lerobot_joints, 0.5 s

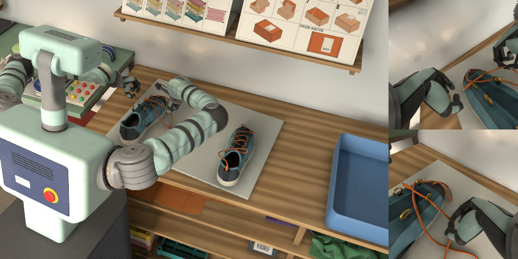R joints 94 43 -88 79 98 -60 87, 612 -60 50, -30 31 -90, 94 -4 -33, 0, tips 15 31 91, 16 43 92, 5 37 56. L joints 77 56 -69 104 59 -61 102, 604 93 91, 8 -35 -93, -100 1 -9, 6, tips 15 -26 91, 15 -53 92, 5 -36 63. Torso joints 166. Base. Camera -445 -619 1123, 66 28 -70, 43 -90 5
{"right_j1.pos": 93.9, "right_j2.pos": 43.4, "right_j3.pos": -87.7, "right_j4.pos": 79.2, "right_j5.pos": 97.9, "right_j6.pos": -60.4, "right_j7.pos": 87.0, "right_grip.pos": 0, "right_thumb_x.pos": 15.1, "right_thumb_y.pos": 31.3, "right_thumb_z.pos": 90.7, "right_index_x.pos": 16.3, "right_index_y.pos": 43.2, "right_index_z.pos": 92.0, "right_middle_x.pos": 5.3, "right_middle_y.pos": 36.7, "right_middle_z.pos": 55.7, "left_j1.pos": 77.1, "left_j2.pos": 56.0, "left_j3.pos": -68.7, "left_j4.pos": 104.4, "left_j5.pos": 58.5, "left_j6.pos": -61.5, "left_j7.pos": 101.5, "left_grip.pos": 7, "left_thumb_x.pos": 14.7, "left_thumb_y.pos": -26.3, "left_thumb_z.pos": 90.6, "left_index_x.pos": 15.0, "left_index_y.pos": -52.6, "left_index_z.pos": 91.8, "left_middle_x.pos": 4.8, "left_middle_y.pos": -36.3, "left_middle_z.pos": 62.5, "t1.pos": 165.9, "forward.pos": 0.0, "left.pos": 0.0, "turn_left.pos": 0.0}

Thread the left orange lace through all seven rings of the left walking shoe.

{"right_j1.pos": 91.7, "right_j2.pos": 45.6, "right_j3.pos": -85.3, "right_j4.pos": 77.8, "right_j5.pos": 101.7, "right_j6.pos": -60.3, "right_j7.pos": 74.8, "right_grip.pos": 0, "right_thumb_x.pos": 15.0, "right_thumb_y.pos": 34.6, "right_thumb_z.pos": 89.3, "right_index_x.pos": 16.1, "right_index_y.pos": 38.9, "right_index_z.pos": 89.7, "right_middle_x.pos": 5.2, "right_middle_y.pos": 36.7, "right_middle_z.pos": 55.6, "left_j1.pos": 77.1, "left_j2.pos": 56.0, "left_j3.pos": -68.7, "left_j4.pos": 104.4, "left_j5.pos": 58.5, "left_j6.pos": -61.5, "left_j7.pos": 101.5, "left_grip.pos": 7, "left_thumb_x.pos": 14.5, "left_thumb_y.pos": -25.8, "left_thumb_z.pos": 90.4, "left_index_x.pos": 14.4, "left_index_y.pos": -52.3, "left_index_z.pos": 91.6, "left_middle_x.pos": 4.7, "left_middle_y.pos": -36.4, "left_middle_z.pos": 62.7, "t1.pos": 165.9, "forward.pos": 0.0, "left.pos": -0.1, "turn_left.pos": 0.0}
